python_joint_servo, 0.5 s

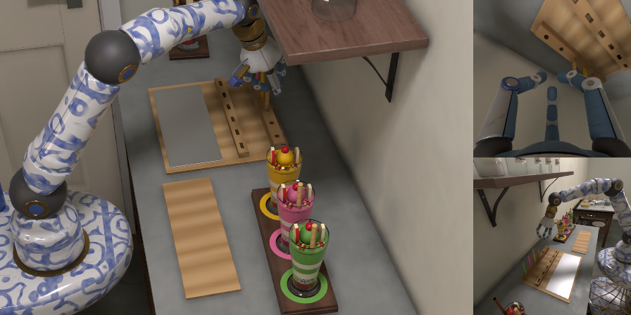R joints 6 26 41 82 -23 57 -61, 592 214 1004, 34 13 -93, -16 98 8, 21, tips 0 -18 147, 16 9 146, -16 9 146. Torso joints 423. Base. Camera 207 -1151 2053, 16 73 -67, 98 -21 0
arm.servo_j([0.108, 0.460, 0.707, 1.434, -0.403, 0.999, -1.069])
arm.gripper.move(0.021)
arm.move_thumb(0.000, -0.018, 0.147)
arm.move_index(0.016, 0.009, 0.146)
arm.move_middle(-0.016, 0.009, 0.146)
torso.move(0.423)
base.move(0.000, 0.000, 0.000)

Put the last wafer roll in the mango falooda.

arm.servo_j([-0.155, 0.638, 0.631, 1.238, -0.549, 1.127, -0.935])
arm.move_thumb(0.000, -0.019, 0.147)
